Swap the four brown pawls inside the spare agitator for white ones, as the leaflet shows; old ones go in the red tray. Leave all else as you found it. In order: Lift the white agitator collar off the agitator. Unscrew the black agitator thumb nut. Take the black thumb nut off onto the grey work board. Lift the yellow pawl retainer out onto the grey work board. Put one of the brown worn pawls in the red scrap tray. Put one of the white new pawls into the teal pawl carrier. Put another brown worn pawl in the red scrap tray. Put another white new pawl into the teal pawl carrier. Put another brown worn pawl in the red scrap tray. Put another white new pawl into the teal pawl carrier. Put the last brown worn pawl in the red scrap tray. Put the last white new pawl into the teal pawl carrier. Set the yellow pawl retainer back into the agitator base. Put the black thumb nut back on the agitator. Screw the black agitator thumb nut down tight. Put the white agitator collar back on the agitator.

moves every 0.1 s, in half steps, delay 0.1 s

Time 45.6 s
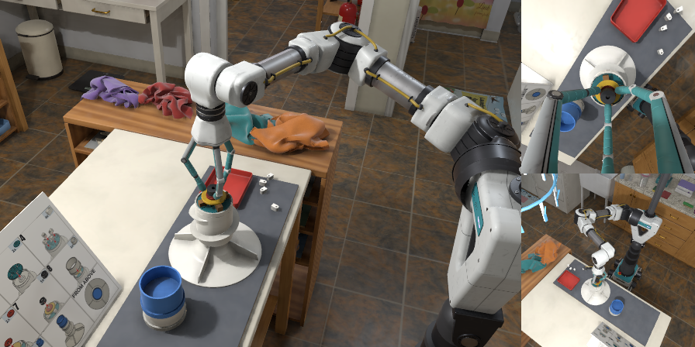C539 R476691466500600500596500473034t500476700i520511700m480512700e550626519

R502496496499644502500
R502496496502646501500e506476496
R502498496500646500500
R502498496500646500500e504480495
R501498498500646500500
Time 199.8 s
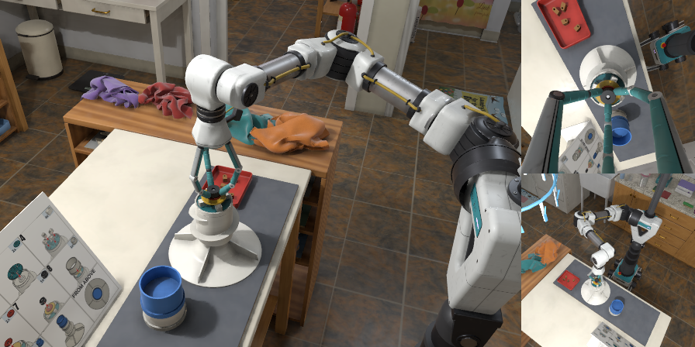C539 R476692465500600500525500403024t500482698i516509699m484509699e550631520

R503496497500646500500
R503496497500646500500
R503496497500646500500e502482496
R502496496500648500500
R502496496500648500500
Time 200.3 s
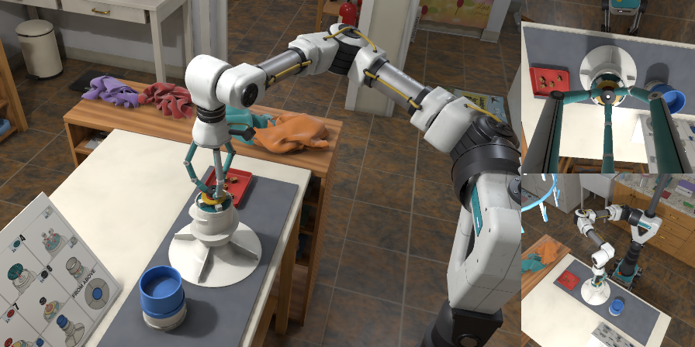C539 R476692465500600500428500430024t500482698i516509699m484509699e550627519

R502496496500648500500e505482498
R502496496500646500500
R502496496500646500500e506476496
R502496496500648500500
R503496497500648500500
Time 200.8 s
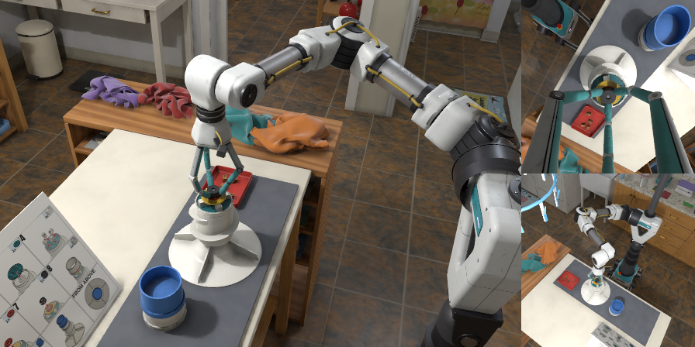C539 R476692465500600500404500528024t500482698i516509699m484509699e551623519

R502496496502648501500e505476494
R502496496502646501500
R502496496500646500500
R502496496499644502500e507476494
R503496499499628502500
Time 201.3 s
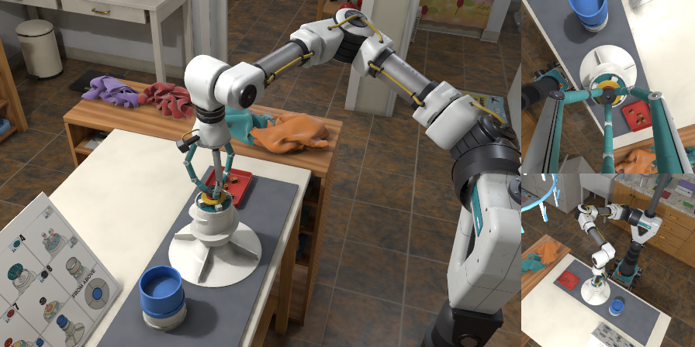C539 R476692465500600500477500597024t500482698i516510699m484510699e552618517

R503496497502606501500
R503496497500570500500
hold
hold
hold
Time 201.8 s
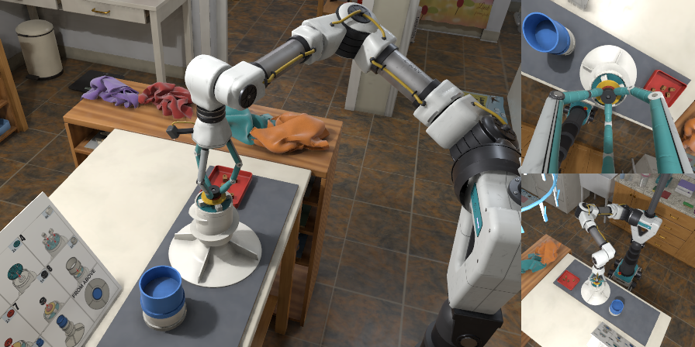C539 R476692465500600500535500594024t500482698i516509699m484509699e553614516

hold
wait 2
R502496496502490501500t500510497i486491495m513491495
R502496496502476501500t500503499i495497498m505497498
R502496496500450500500t500499500i501500500m500501500e498508504
R501496498500428500500t500499500i501500500m499501500
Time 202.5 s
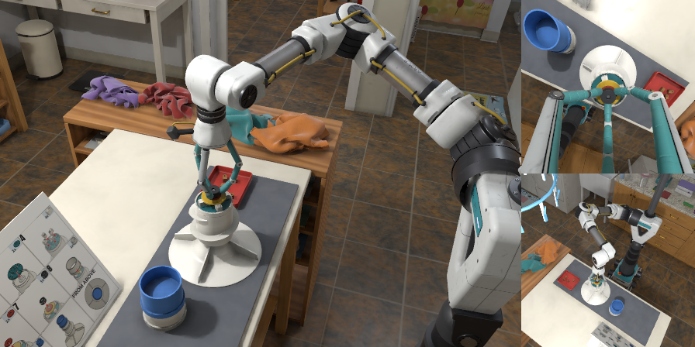C539 R476692465500600500528500596025t500481698i517510699m483509699e553614516

R501496498500418500500t500498500i502500500m499501500
R503498499500418500500t500498500m499501500
R503500499500422500500
R502498496500424500500e498516505
R502498496500424500500t500499500i501501500m498501500
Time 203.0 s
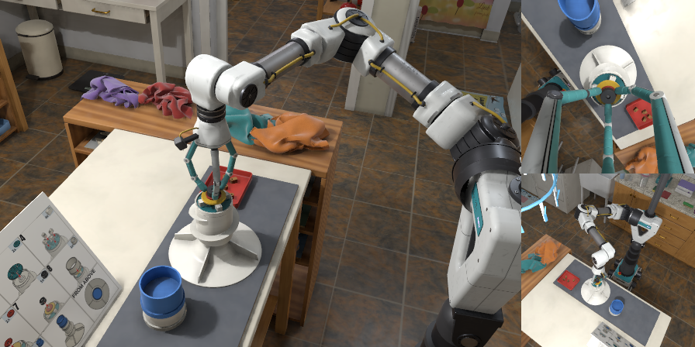C539 R476692465500600500473500596030t500478698i519511699m482511699e552617517

R502498496500424500500t500498501i502501500
R502498496500424500500m498501500
R501498498500424500500e498512504
R502498496500422500500t500499500
R502498496502422501500
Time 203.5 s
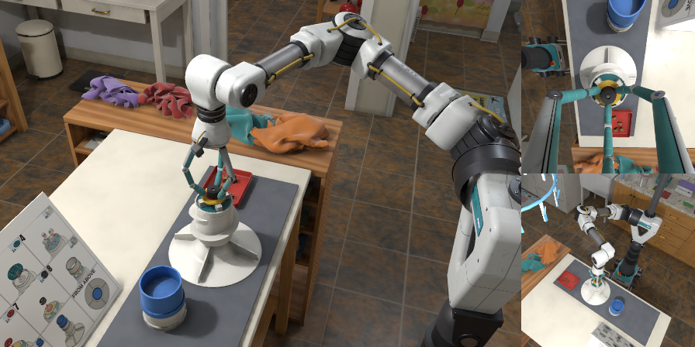C539 R476692465500600499426500568035t500476699i521512699m479512699e552620518

R503498497502424501500
R503498499500424500500
R501496498500424500500
R502496496500424500500e497508501
R502498496500424500500
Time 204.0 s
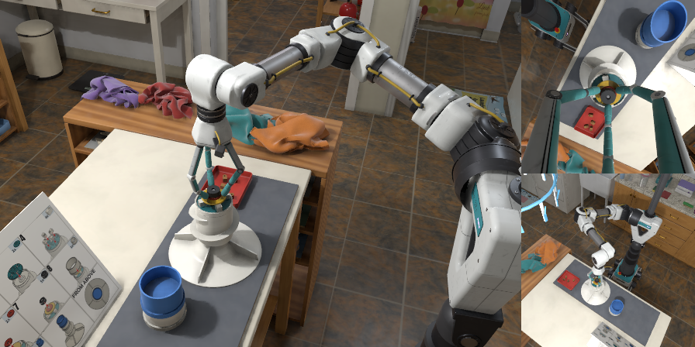C539 R476692465500600500402500519035t500476699i521512699m479512699e551623519

R502498496500424500500
R503498497500424500500
R503498499502424501500
R501498498502424501500
R502498496502424501500e497510501
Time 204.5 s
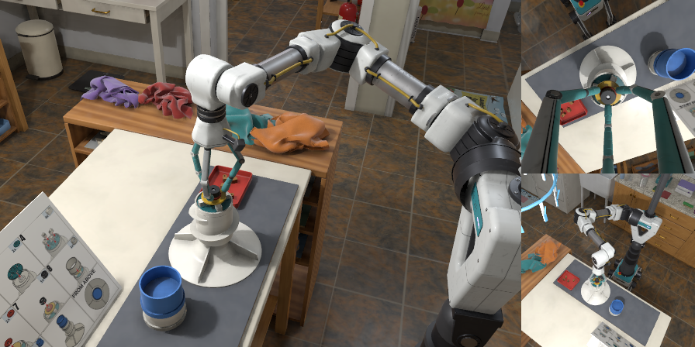C539 R476692465500600500407500465035t500476699i521512699m479512699e551625519

R502498496501424498500
R502496496501424498500
R501496498500424500500
R501498498500424500500
R503498499500424500500e502510505
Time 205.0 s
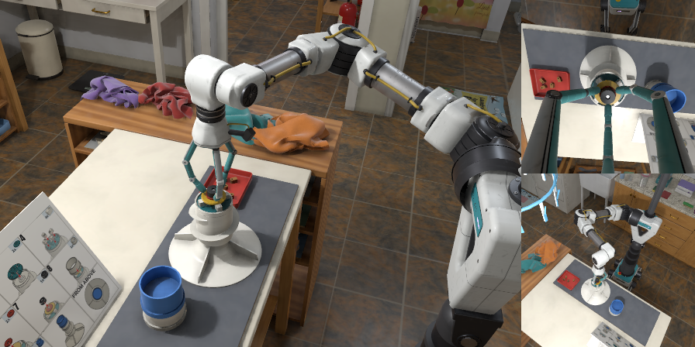C539 R476692465500600500439500421035t500476699i521512699m479512699e550627519

R503498497500424500500
R502496496500424500500
R502498496500424500500
R501498498500424500500
R502498496500422500500e499510502
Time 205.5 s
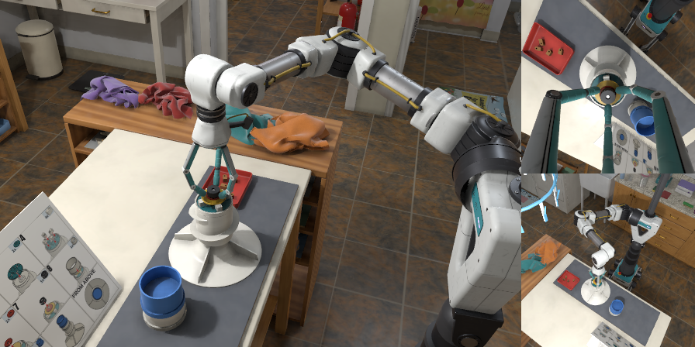C539 R476692465500600500489500401035t500476699i521512699m479512699e550629520

R503498497502422501500
R503496497502424501500
R502498496500424500500
R501498498500424500500e499510502
R501498498500424500500
